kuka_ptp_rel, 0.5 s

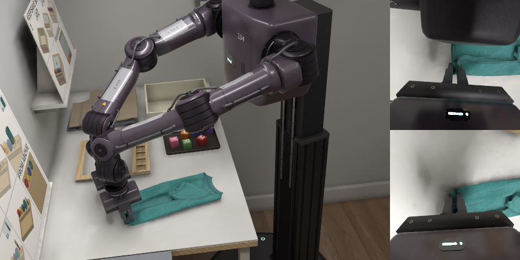R joints 77 2 -110 44 -67 15 49, 543 -40 16, -14 10 -98, -99 5 15, 9. L joints 79 2 -117 44 -65 20 43, 547 59 15, -15 -8 -98, -99 6 15, 9. Torso joints 788. Base. Camera 827 1320 1096, -32 -79 -52, -91 41 -5

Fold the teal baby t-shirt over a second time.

R: PTP_REL {A1 0.12, A2 -1.30, A3 -0.54, A4 -2.30, A5 -1.53, A6 2.06, A7 -0.94}
R: GRIP(5.5)
L: PTP_REL {A1 -1.59, A2 -2.24, A3 2.89, A4 -5.90, A5 -4.57, A6 -0.21, A7 -4.49}
L: GRIP(3.0)
SET_torso({t1 -2.9})
